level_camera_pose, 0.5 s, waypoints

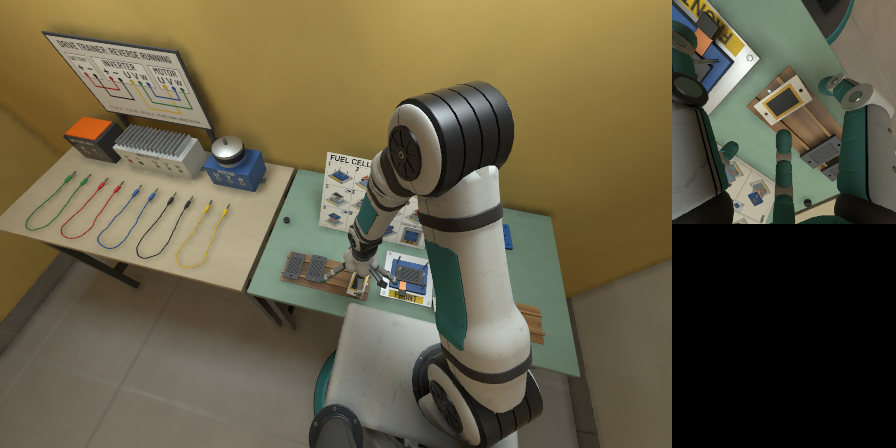R 75 846 325, 1 100 0, -94 1 34, 144, tips 0 -119 127, 69 -22 147, 69 95 129, 2 -4 136, -69 -22 147. Base. Camera 959, 0 86 51, 100 0 0
R519712331501600500406501534144t500500500i500500500m500500500r500500500l500500500 B500500500

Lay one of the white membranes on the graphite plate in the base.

R519724331501600500406501534144t500500501
